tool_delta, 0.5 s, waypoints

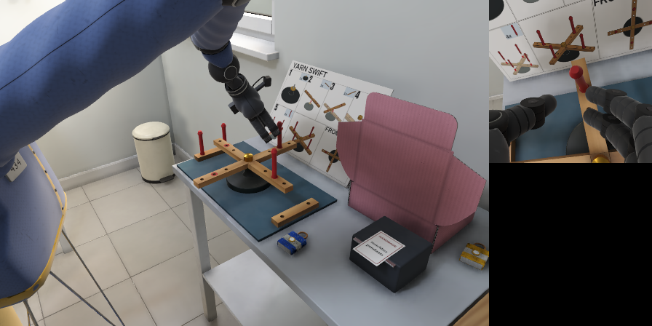R 43 464 998, 40 82 41, 38 26 -89, 33, tips 0 -29 177, 15 27 178, -15 27 178. Base. Camera 617, -2 50 86, 100 4 0

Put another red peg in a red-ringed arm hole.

R428411478529479450501t500500500i500501500m500500500 B500500500
